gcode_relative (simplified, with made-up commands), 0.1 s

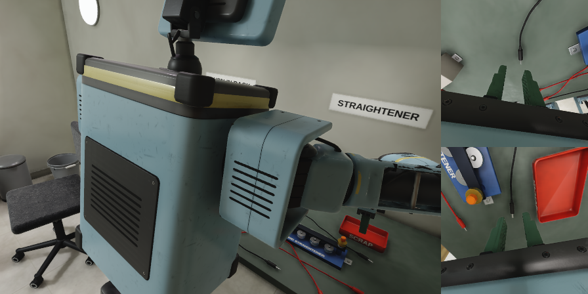R 467 -387 115, 3 -11 -99, 100 2 3, 28. L 489 -5 114, -17 21 -96, -74 -67 -2, 28. Base. Camera -337 -381 641, 73 55 -40, 63 -78 7

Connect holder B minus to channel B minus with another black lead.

T1 G91 G1 X-0.1 Y-0.9 Z-9.7 A0.2 B0.6 C-2.7 S28.2
T2 G91 G1 X-0.7 Y-1.3 Z-9.2 A0.3 B0.5 C3.7 S28.2
